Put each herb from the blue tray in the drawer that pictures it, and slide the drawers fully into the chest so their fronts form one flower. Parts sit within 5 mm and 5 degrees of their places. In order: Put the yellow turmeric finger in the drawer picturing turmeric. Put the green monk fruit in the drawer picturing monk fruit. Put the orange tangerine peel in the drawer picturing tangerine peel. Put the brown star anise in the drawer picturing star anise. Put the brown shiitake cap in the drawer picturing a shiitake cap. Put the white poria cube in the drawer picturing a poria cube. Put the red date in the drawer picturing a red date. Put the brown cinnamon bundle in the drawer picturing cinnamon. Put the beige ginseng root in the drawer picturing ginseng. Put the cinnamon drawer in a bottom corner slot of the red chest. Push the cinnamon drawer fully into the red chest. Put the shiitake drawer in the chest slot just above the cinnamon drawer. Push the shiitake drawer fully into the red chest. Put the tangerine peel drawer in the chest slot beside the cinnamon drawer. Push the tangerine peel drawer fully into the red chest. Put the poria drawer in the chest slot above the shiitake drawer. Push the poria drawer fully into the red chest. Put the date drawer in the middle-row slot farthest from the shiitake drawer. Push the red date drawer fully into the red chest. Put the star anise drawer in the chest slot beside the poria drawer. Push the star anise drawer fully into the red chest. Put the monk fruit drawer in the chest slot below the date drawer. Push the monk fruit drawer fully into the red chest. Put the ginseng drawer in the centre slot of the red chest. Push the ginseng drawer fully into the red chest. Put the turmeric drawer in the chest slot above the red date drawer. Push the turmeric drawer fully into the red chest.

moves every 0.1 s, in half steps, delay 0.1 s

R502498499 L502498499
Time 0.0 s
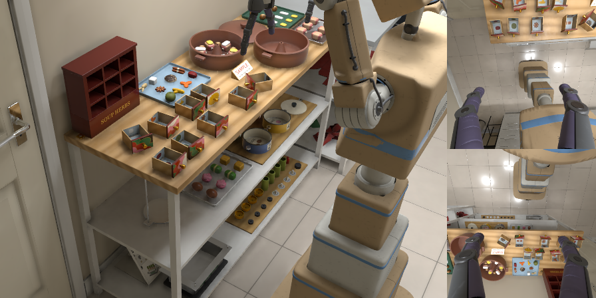C538 R577676645500600500444500417126t500426646i500574647e635615647 L527673588500600500556500583126t500575646i500426647e564615543

B500500502
B501499508
B502499515
B503498524
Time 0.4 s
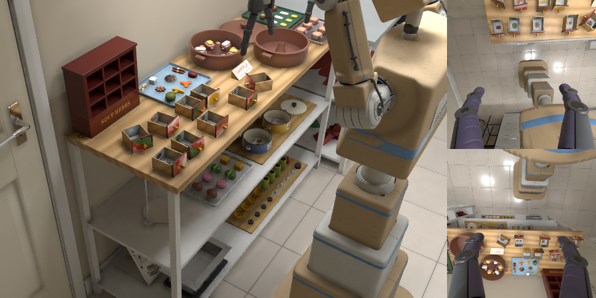C538 R576676645500600500445500416126t500426646i500574647e634615647 L527673586500600500555500584126t500575646i500426647e565615543

B503498532
B504497540
B505496547
B507496554
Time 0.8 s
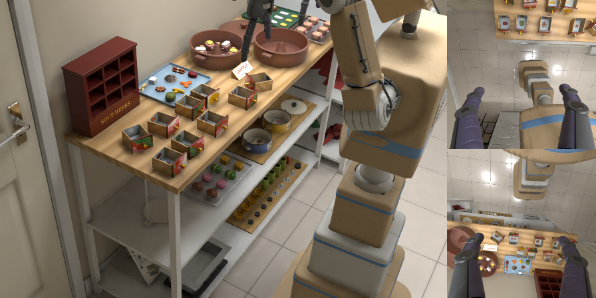C538 R569676641500600500454500411126t500426646i500574647e627615648 L525673578500600500546500589126t500575646i500426647e567615539

B507495561
B508495566
B508495570
B509495576
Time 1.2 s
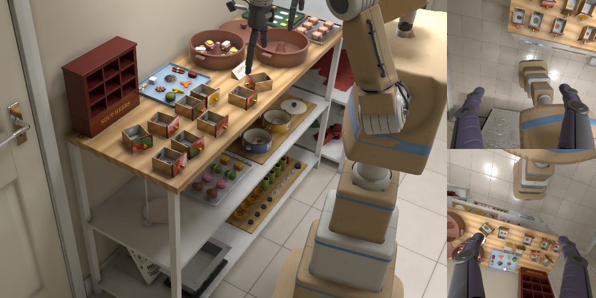C538 R557676633500600500470500405126t500426646i500574647e614615650 L525673564500600500530500595126t500575646i500426647e572615533

B509494580
B510493583
B510493587
B510494587
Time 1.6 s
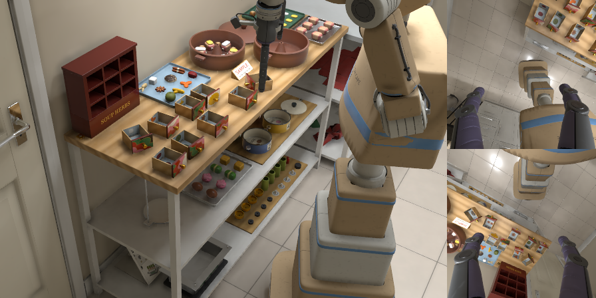C538 R544676619500600500492500400126t500426646i500574647e595615649 L529673544500600500508500600126t500575646i500426647e582615525

B510494590
R504498499 B511494590
B511493588
B510493586
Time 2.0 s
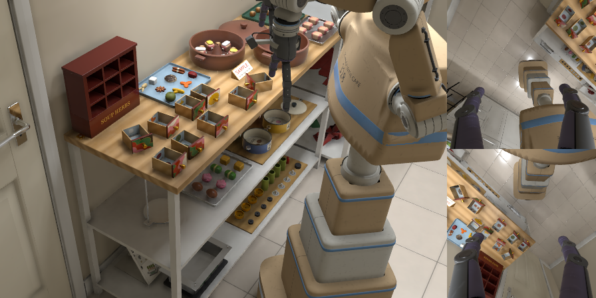C538 R533676601500600500518500402126t500426646i500574647e576615643 L537673524500600500482500598126t500575646i500426647e594615519

B509494585
B509495581
B509494579
B509494572
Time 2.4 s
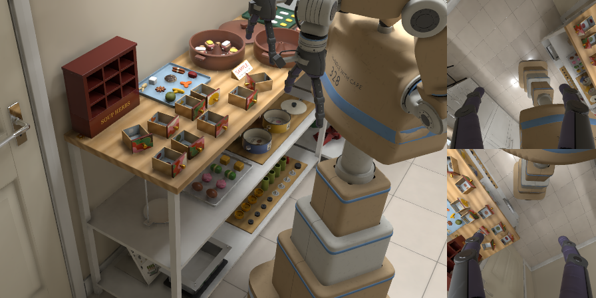C538 R528676582500600500541500409126t500426646i500574647e559615632 L550672509500600500460500591126t500575646i500426647e606615517

B508495570
B508495564
B507496558
B506496550
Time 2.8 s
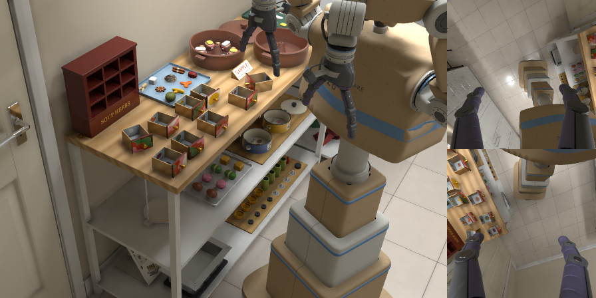C538 R527676566500600500557500418126t500426646i500574647e548615621 L563673498500600500443500582126t500575646i500426647e617615517

B505497544
B504497536
B503498528
B502498521
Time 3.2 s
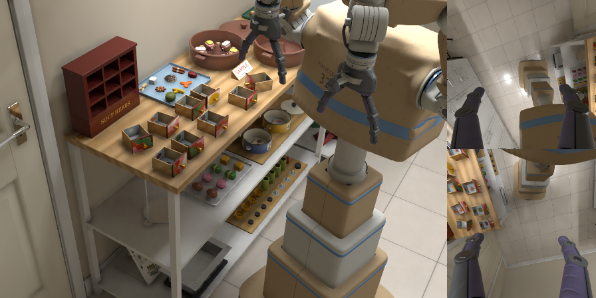C538 R528676556500600500567500426126t500426646i500574647e542615613 L572673493500600500433500574126t500575646i500426647e623615518

B501499512
hold
hold
hold
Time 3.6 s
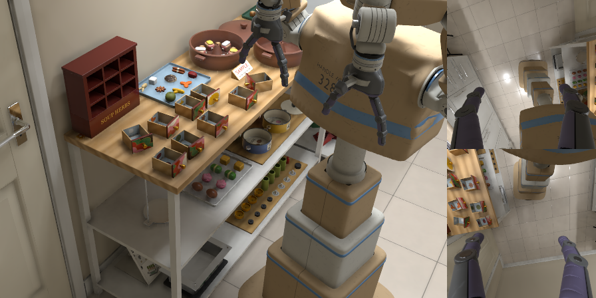C538 R529676553500600500569500428126t500426646i500574647e540615610 L574673492500600500431500572126t500575646i500426647e626615519

R501500502 L501500502
R501512502e495520488 L501512502e512508503
R501530502e492540481 L501528502e514524504
R501542502e493550486 L503542503e508540502
R501544502e500550492 L503542503e500546500
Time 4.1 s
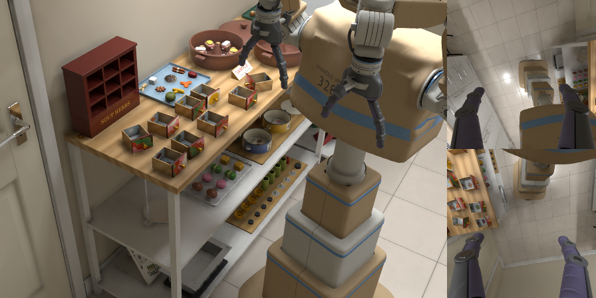C538 R529679553500600500569500428126t500426646i500574647e538619608 L574676492500600500431500572126t500575646i500426647e627617519

R503532503e505538495 L503532503e498538501
R503516505
hold
hold
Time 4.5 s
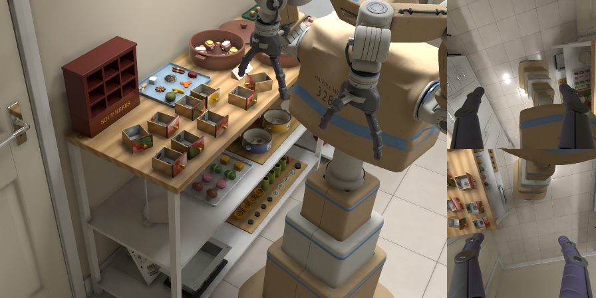C538 R529686553500600500569500428126t500426646i500574647e539626608 L574683492500600500431500572126t500575646i500426647e628624520

hold
hold
hold
R504502501501500498500
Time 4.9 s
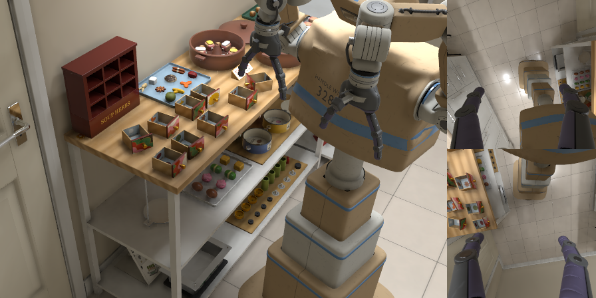C538 R529686553500600500569500428126t500426646i500574647e538626608 L574682492500600500431500572126t500575646i500426647e628624519

R504506501500498492500 L501498502
R504510501500496485500
R503516503497496479500
R505520503497494472500
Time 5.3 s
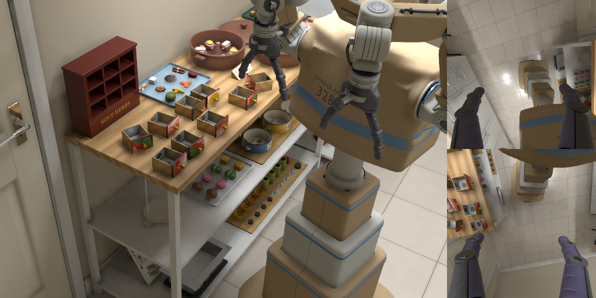C538 R529687553505600500570496429126t500426646i500574647e535627608 L574682492500600500431500572126t500575646i500426647e628624519

R505524505496494466500
R502526507496494460500
R500524506493496455500
R496524509490498450500e396570520
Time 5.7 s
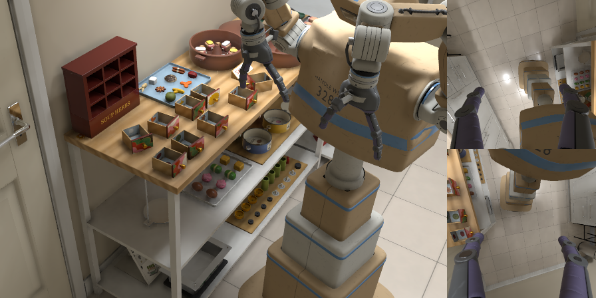C538 R530692553528596499570479431126t500426646i500574647e521632610 L574682492500600500431500572126t500575646i500426647e628624519

R488524513488502449500e393584528
R479526517487508447500e397598539
R470526521485512446500e404610551
R458528528485518446500
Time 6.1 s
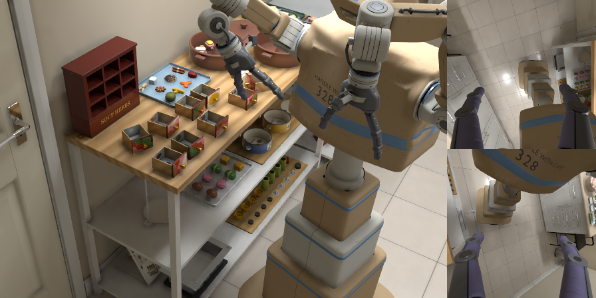C538 R528697555560580491556451434126t500426646i500574647e499649617 L574682492500600500431500572126t500575646i500426647e628624519

R445532537485524448500
R436540547483532452500
R429544560486538459500e469622610
R421550574491544464500e492610618
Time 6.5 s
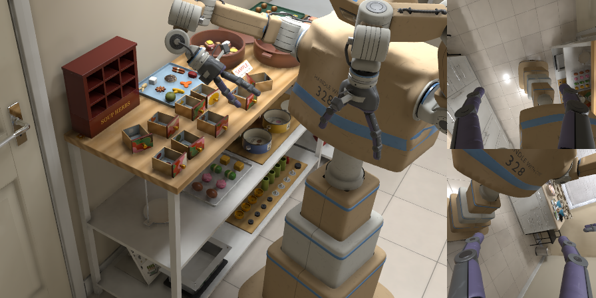C538 R518703561581552472523428434126t500426646i500574647e485673634 L574682492500600500431500572126t500575646i500426647e628624519

R418554586495548470500e515586626
R420556601501552480500e534564633
R426554617507554487500e552540635
R433550629516554496500e566512629
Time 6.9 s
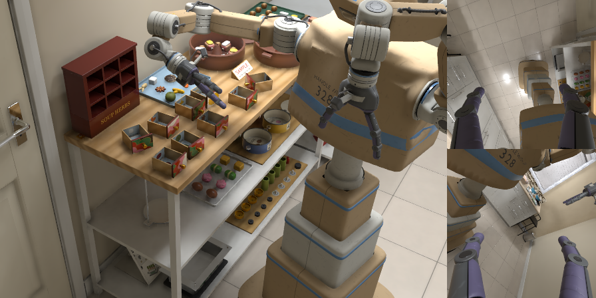C538 R500714578575533443485424437126t500426646i500574647e487692661 L574682492500600500431500572126t500575646i500426647e628624519

R444540634522550504500
R456528635529544510500
R465514634536540513500e574432571
R473504627543536517500e573412552
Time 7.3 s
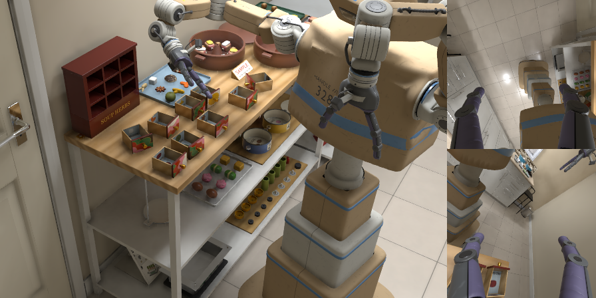C538 R486723605550543425462432437126t500426646i500574647e502689686 L574682492500600500431500572126t500575646i500426647e628624519

R478498623550530521500e567396530
R481494613554524522500e556396508
R482490603557520521500e543394486
R482482594559516520500e535394470
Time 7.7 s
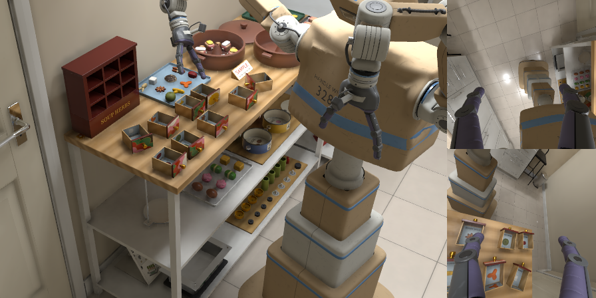C538 R480724631526571435455449427126t500426646i500574647e517670694 L574682492500600500431500572126t500575646i500426647e628624519

R483474580557510519500e526400455
R483468564551504517500e517414449
R485464550547502516500e513424443
R488464536542500515500e508438444
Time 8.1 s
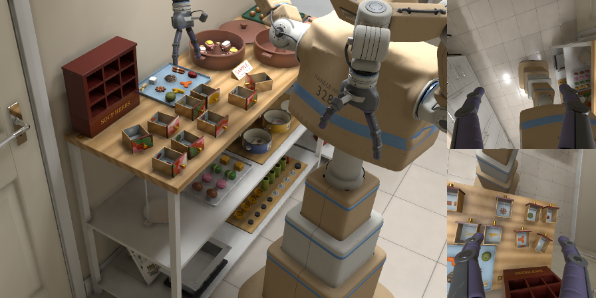C538 R475720649511593466454474415126t500426646i500574647e523650686 L574682492500600500431500572126t500575646i500426647e628624519

R489468526536498512500e505448448
R491472518530496510500e502460451
R493478511523496508500e500470461
R497484505517498506500e499482473
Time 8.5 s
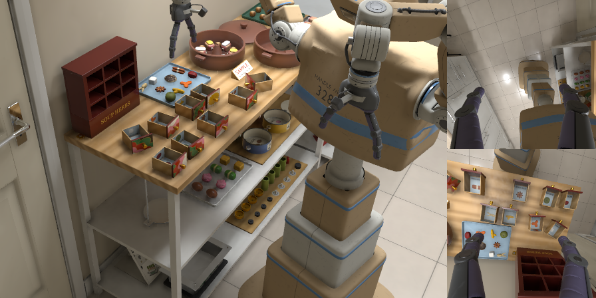C538 R472714655503600492456494410126t500426646i500574647e525638676 L574682492500600500431500572126t500575646i500426647e628624519

R499488502510498503500
R504492501
hold
R504496501
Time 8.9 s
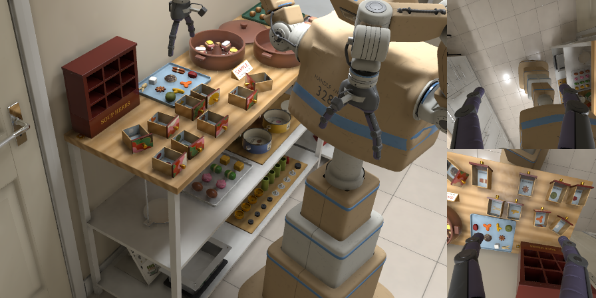C538 R471712656501600500458500409126t500426646i500574647e525636672 L574682492500600500431500572126t500575646i500426647e628624519

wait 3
R504496499
R507494498
hold
hold
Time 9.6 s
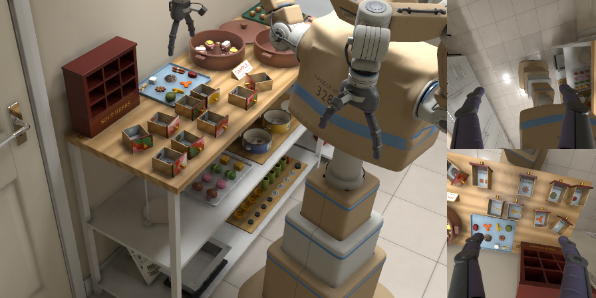C538 R471712656501600500458500409126t500426646i500574647e525636672 L574682492500600500431500572126t500575646i500426647e628624519

hold
R502508509t500503500i500497500
R502520517t500512500i500488500
R501536527t500512500
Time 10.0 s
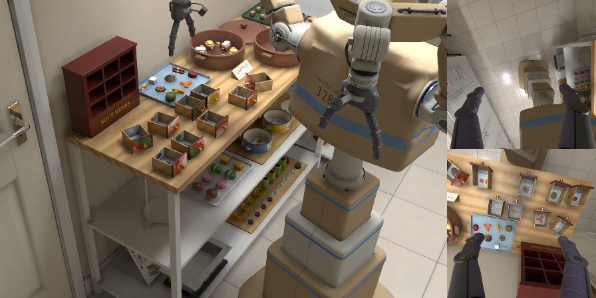C538 R471713657501600500458500409126t500428646i500572647e525636672 L574682492500600500431500572126t500575646i500426647e628624519

R499548537501498502500t500510500i500489500
R496560547t500507500i500490500
R495568552t500505500i500489500
R496574557500498500500t500505500i500489500
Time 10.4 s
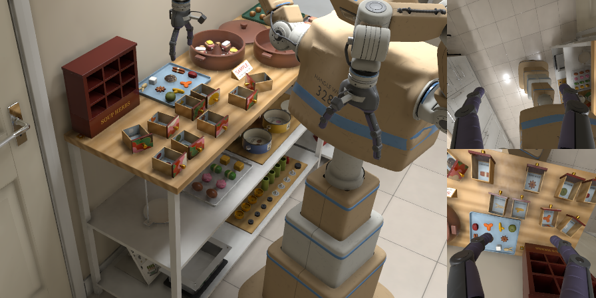C538 R470725665500600500459500409099t500441647i500557647e524641678 L574682492500600500431500572126t500575646i500426647e628624519

R496574557t500506500i500489500
R497578559501496502500t500507500i500489500
R495576559t500508500i500489500
R496576557t500508500i500489500
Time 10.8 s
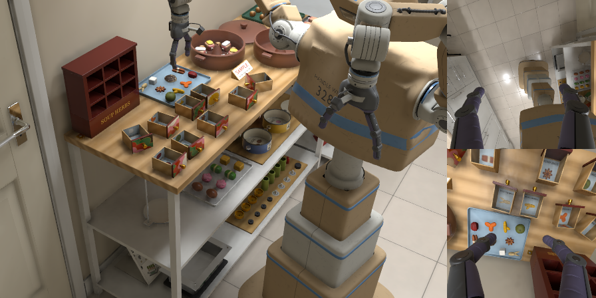C538 R468741677500600499461499408078t500449647i500544647e521650685 L574682492500600500431500572126t500575646i500426647e628624519

R496576557502498501500t500508500i500488500
R496576557t500508500i500488500
R495574550501498502500t500507500i500487500
R498568541501498502500t500511499i500494499
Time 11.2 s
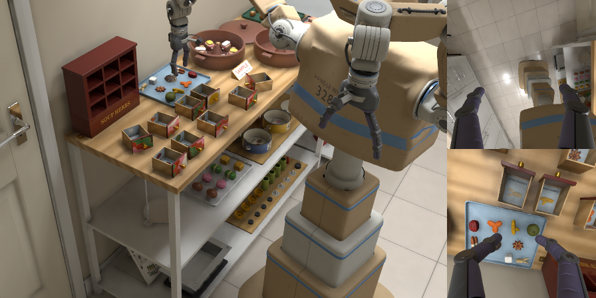C538 R467757689500600500461500408055t500459647i500530647e517659689 L574682492500600500431500572126t500575646i500426647e628624519

R499560529t500512499i500494499
R500546515t500512500
R503532505t500502500i500498500
R504514501t500506499i500488497
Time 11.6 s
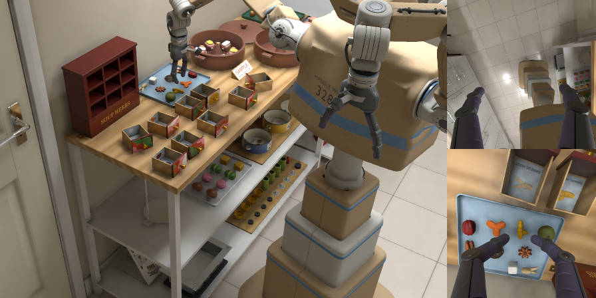C538 R466769694500600500462500407034t500472646i500523646e514667691 L574682492500600500431500572126t500575646i500426647e628624519

Rt500505500i500499500
Rt500510498i500489497
Rt500502501i500504502
R502500501t500502501i500502502
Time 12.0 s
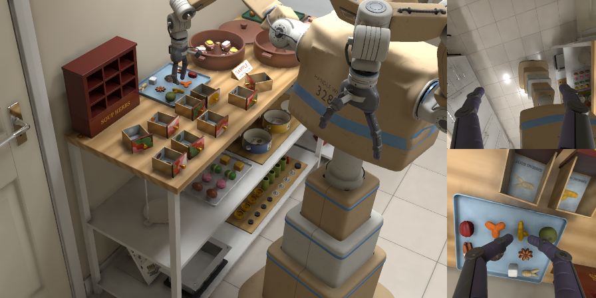C538 R466771694500600500462500407020t500479645i500516645e513668691 L574682492500600500431500572126t500575646i500426647e628624519

R504510499500498500500t500501500i500499500
R506522500498496499500t500501500i500502500
R506536500498496499500
R506544500500496500500i500503501
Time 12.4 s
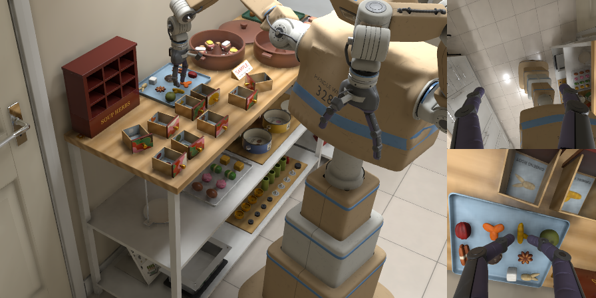C538 R466774694500600500464500407022t500480646i500518646e513670691 L574682492500600500431500572126t500575646i500426647e628624519

R504542499
R504532499
R502514501
R504502501
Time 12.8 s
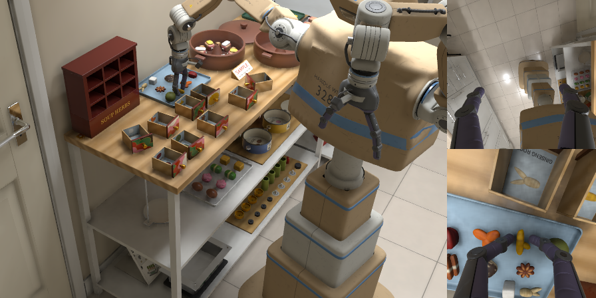C538 R467782694500600500465500406024t500479646i500520646e510675691 L574682492500600500431500572126t500575646i500426647e628624519

hold
hold
Rt500504500i500496500
Ri500495500
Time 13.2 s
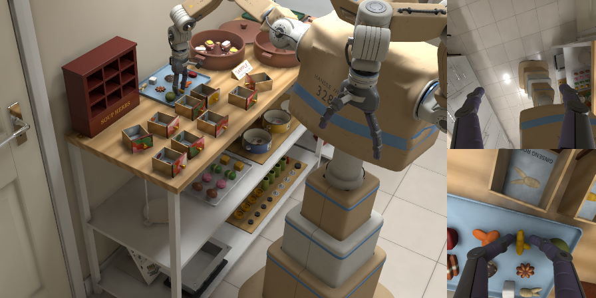C538 R467782694500600500465500406024t500480646i500520646e510675691 L574682492500600500431500572126t500575646i500426647e628624519

Rt500505500
Rt500504500i500496500
Rt500504500i500496500
Rt500504500i500496500
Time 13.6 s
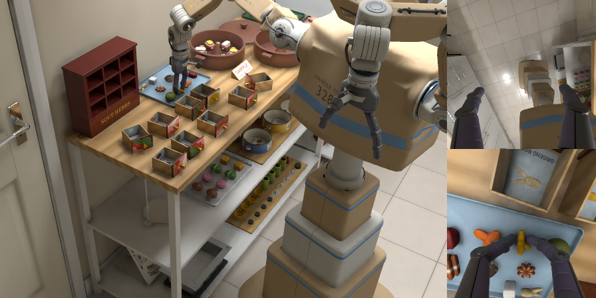C538 R467782694500600500465500406015t500484646i500516646e510675691 L574682492500600500431500572126t500575646i500426647e628624519

Rt500504500i500496500
Rt500504500i500496500
Rt500501500i500498500
Rt500506497i500491496
Rt500510495i500485493
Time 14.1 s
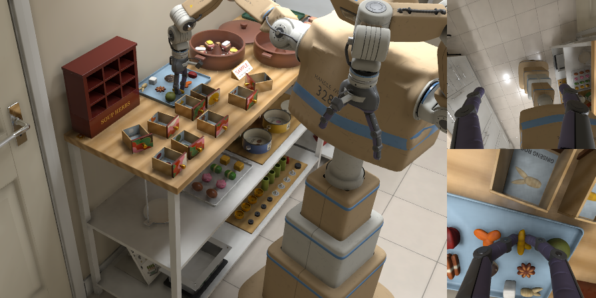C538 R467782694500600500465500406009t500487646i500513647e510675691 L574682492500600500431500572126t500575646i500426647e628624519

Rt500512494i500482491
Ri500483492
R502496499
R502490499t500511496
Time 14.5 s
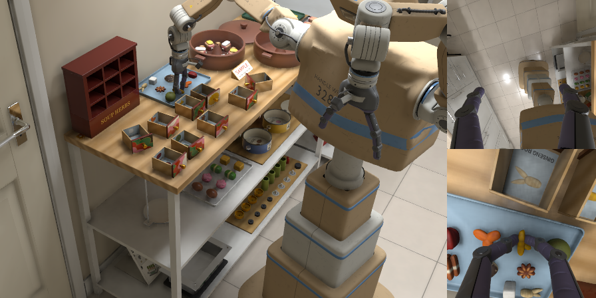C538 R467782694500600500465500406006t500489645i500511645e510675691 L574682492500600500431500572126t500575646i500426647e628624519

R502478499
R502462499
R504444499
R505430497500498500500
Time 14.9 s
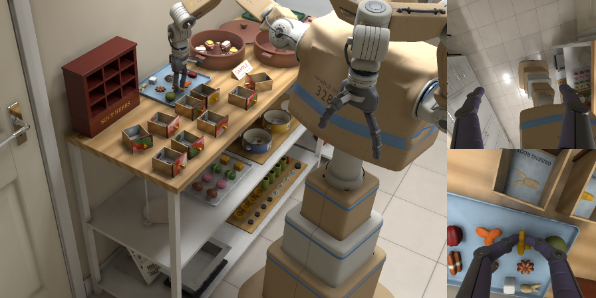C538 R467779694500600500465500406006t500489645i500511645e511673691 L574682492500600500431500572126t500575646i500426647e628624519

R508434486500490500500
R512446468500478500500
R520468447498466499500
R524482430498454499500
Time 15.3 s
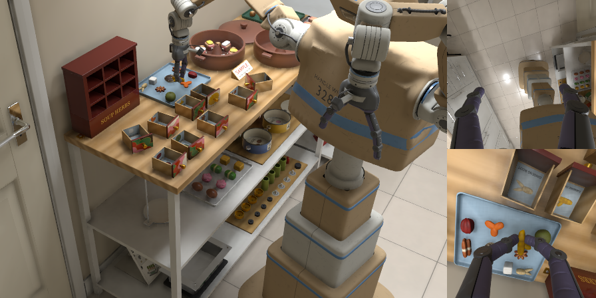C538 R468767691499600500472500404006t500489645i500511645e515665690 L574682492500600500431500572126t500575646i500426647e628624519

R527492420500446500500
R530496415500442500500
R529500421500446500500e486492484
R524504432500454500500
